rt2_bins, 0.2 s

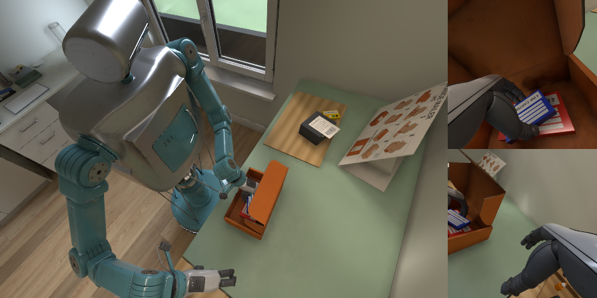R 423 -321 932, 1 22 -97, 95 30 8, 83, tips 15 -2 125, 21 96 126, 4 96 125. L 436 -36 801, 6 -20 -98, -94 -33 0, 53, tips 15 -11 124, 21 -79 125, 4 -79 125. Base. Camera 546 -277 1638, -34 43 -84, 89 43 -15

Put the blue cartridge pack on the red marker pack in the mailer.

0 128 128 128 128 128 128 35 128 128 128 128 128 128 128 128 128 128 128 127 128 128 128 155 128 128 128 128 128 128 128 128 128 128 128 128
